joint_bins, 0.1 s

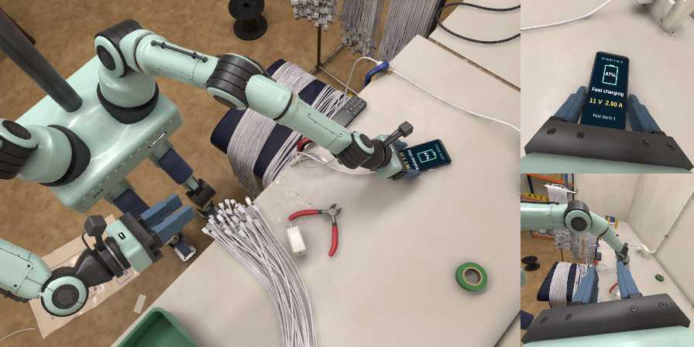R joints 1 18 3 110 66 65 28, 371 1 320, 6 97 -22, 93 3 38, 35. L joints 4 64 -34 56 134 -25 85, 575 489 18, 35 60 -71, 86 -51 0, 73. Torso joints 308. Camera 690 -8 986, -35 21 -91, 71 69 -12

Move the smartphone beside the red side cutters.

128 128 128 128 128 128 128 95 125 124 127 133 127 129 129 172 128
